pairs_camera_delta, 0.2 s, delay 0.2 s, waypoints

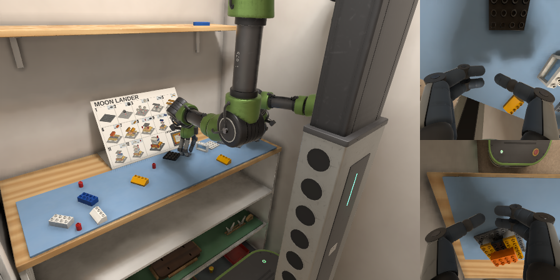R 236 -1 1316, -3 90 44, -70 30 -65, 14, tips 0 -16 130, 12 15 131, -12 15 131. L -91 59 1161, -2 90 44, 40 -40 82, 15, tips 0 16 129, 12 -16 130, -12 -16 131. Base. Camera 626, 3 -90 -44

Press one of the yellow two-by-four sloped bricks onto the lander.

R: position x=+0 y=+0 z=+0 grip=-1 thumb thumb_x=+0 thumb_y=+0 thumb_z=+0 index index_x=+0 index_y=+0 index_z=+0 middle middle_x=+0 middle_y=+0 middle_z=+0 | L: position x=-10 y=+10 z=-8 rotation rx=-0.4 ry=-0.9 rz=-0.1 grip=-1 thumb thumb_x=+0 thumb_y=+1 thumb_z=+1 index index_x=+0 index_y=+1 index_z=+0 middle middle_x=+0 middle_y=+0 middle_z=+0 | base forward=+0 left=+0 turn_left=+0.0
